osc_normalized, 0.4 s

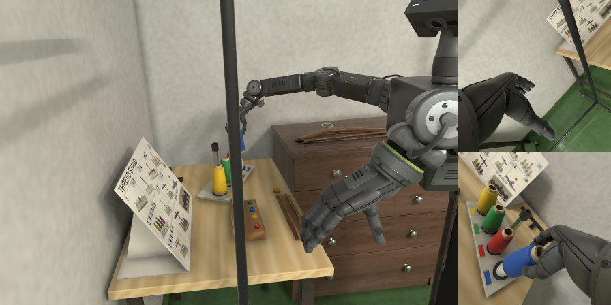R 598 -524 182, 0 0 -100, 94 35 0, 38, tips 12 13 104, 20 64 105, 5 64 105, -8 35 48, -18 34 43. L 370 421 318, 0 0 -100, -100 0 0, 81, tips 13 10 103, 18 -89 104, 3 -89 105, -11 -90 102, -24 -88 86. Base. Camera 476 829 605, 11 -93 -35, -99 -10 -6

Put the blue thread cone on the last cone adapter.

[0.001, -0.002, -0.132, 0.000, 0.000, 0.000, 0.43, 0.000, 0.000, 0.000, 0.000, 0.000, 0.000, 0.000, 0.000, 0.000, 0.000, 0.000, 0.000, 0.000, 0.000, 0.000, 0.000, 0.000, 0.000, 0.000, 0.000, 0.000, -1.00, 0.000, 0.000, 0.000, 0.000, 0.000, 0.000, 0.000, 0.000, 0.000, 0.000, 0.000, 0.000, 0.000, 0.000, 0.000, 0.000, 0.000, 0.000]
